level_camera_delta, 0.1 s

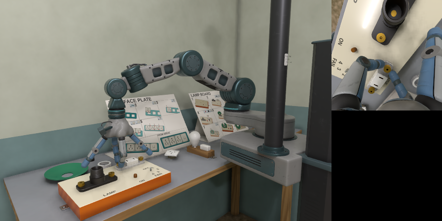R -173 303 787, 0 100 0, -46 0 89, 23, tips 0 -20 157, 119 0 143, 0 21 158, -119 0 143. Base. Camera 374, 0 15 99, 100 2 0

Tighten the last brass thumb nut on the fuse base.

R500500500500500500494t500504500i505500495m500494500r494500495 B500500500
